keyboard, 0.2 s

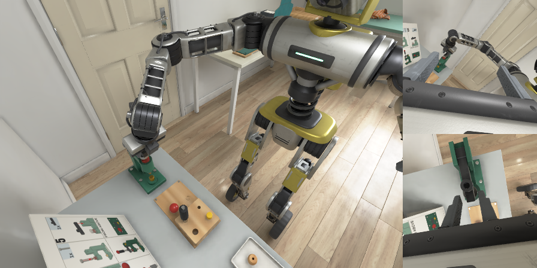R -188 481 406, -29 91 30, 72 0 70, 31. L 277 171 184, -86 7 50, 43 -41 80, 110. Camera 700, 0 71 71, 100 1 0

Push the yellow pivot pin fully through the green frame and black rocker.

R> d16 r7 s12 q6 l2
